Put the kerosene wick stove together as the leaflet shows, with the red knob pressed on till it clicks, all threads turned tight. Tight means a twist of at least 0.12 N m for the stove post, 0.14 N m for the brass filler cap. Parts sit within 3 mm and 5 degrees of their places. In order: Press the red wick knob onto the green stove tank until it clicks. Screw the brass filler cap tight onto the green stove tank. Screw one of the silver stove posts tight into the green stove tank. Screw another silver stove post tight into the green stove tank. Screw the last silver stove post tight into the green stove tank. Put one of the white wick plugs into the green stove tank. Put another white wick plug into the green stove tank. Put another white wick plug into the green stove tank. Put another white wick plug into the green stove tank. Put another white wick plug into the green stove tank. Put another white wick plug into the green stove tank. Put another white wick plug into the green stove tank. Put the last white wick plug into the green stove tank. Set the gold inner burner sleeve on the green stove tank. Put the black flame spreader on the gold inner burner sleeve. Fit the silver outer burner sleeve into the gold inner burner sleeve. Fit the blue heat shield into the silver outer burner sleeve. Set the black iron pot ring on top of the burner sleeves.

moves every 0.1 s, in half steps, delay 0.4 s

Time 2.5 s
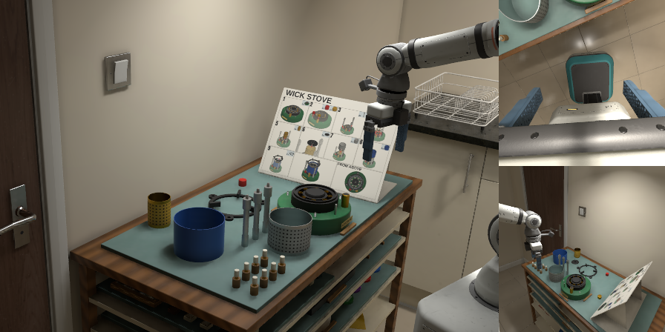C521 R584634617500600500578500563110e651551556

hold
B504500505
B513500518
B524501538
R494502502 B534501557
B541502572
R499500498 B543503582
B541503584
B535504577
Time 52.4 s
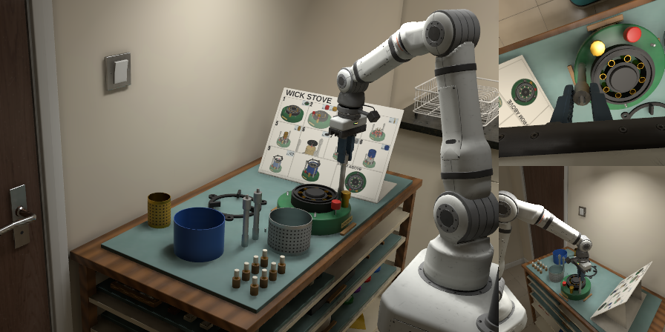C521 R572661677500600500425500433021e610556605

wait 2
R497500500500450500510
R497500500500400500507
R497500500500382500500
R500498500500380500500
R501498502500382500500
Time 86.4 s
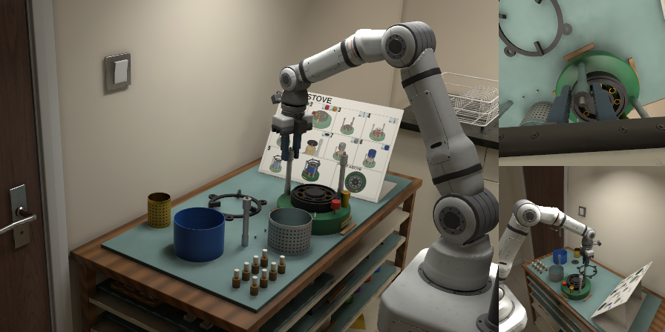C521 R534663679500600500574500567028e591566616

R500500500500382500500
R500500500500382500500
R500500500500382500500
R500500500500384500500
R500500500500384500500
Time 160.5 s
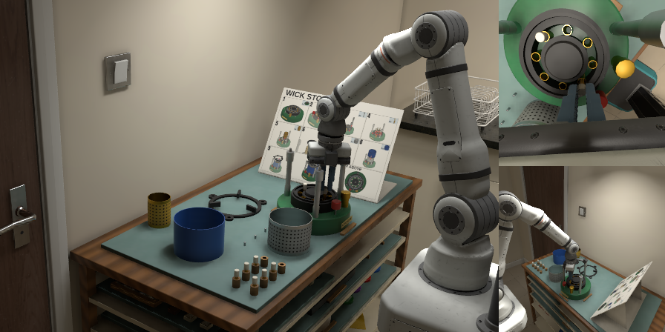C521 R558676659500600500600500503011e604557603

R502512499500500500497
R500512500500500500497
R500512500
R500514500500500500497
R500514500500500500497
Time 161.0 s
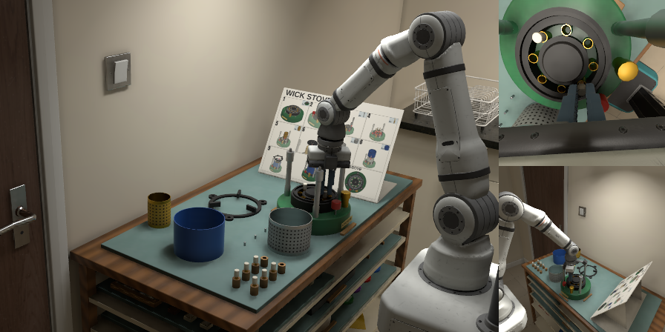C521 R558679659500600500600500503011e603558605

R500500500
R500500500500500500497
hold
hold
hold
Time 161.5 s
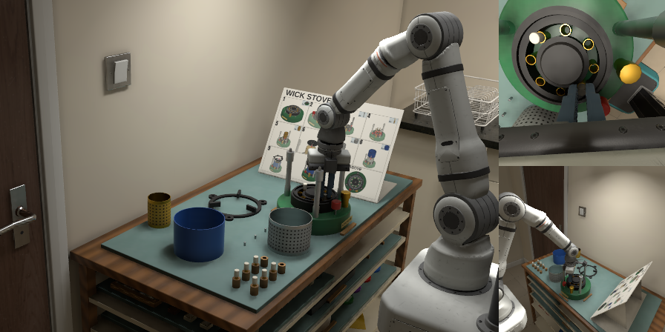C521 R558681659500600500600500503011e602558606

hold
R500500500500500500507
hold
hold
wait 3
R499480498
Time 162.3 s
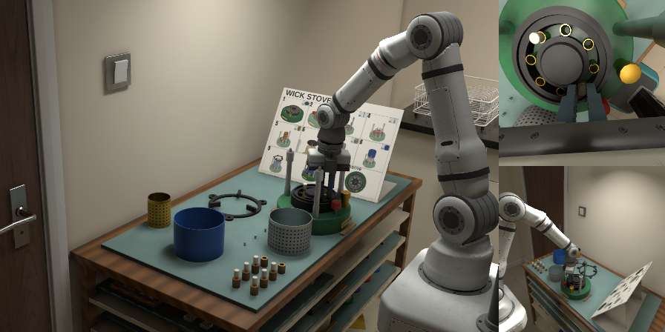C521 R558681659500600500600500503017e602558606

R493458498499500498507
R472446492
R446446485497500500500
R420462478
R403482473496500501500
R396500471
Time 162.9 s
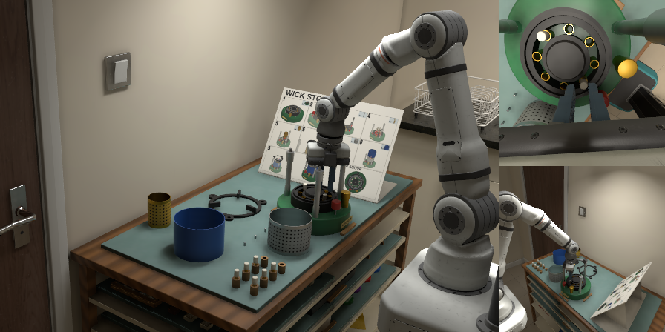C521 R557675658500600500600500503017e603557604

R395510470496500501500
R398516464496500501500
R403520458496500501500
R412522446496500501500
R421522433496500501500
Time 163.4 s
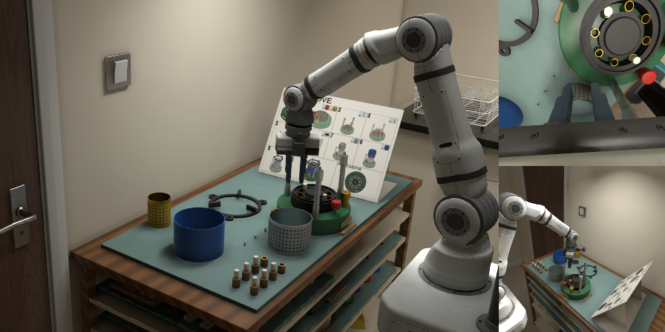C521 R533669651501600497600500503024e595559602

R440522417496500501500
R461524405496500501500
R483522397497500503500
R500522393496500501500
R512520395496500501500
